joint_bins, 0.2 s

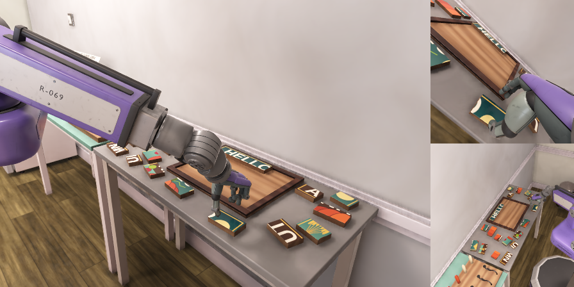R joints 27 66 23 39 -49 -74, 554 -146 788, 0 0 -100, 90 43 0, 59, tips 15 11 122, 24 84 123, 6 84 123, -8 31 78, -18 32 70. Torso joints 692. Base. Camera 253 -755 1258, 36 84 -40, 92 -39 2

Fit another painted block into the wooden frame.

129 126 130 129 129 126 161 128 128 128 128 128 128 128 128 128 128 128 128 128 128 128 128 128 128 128
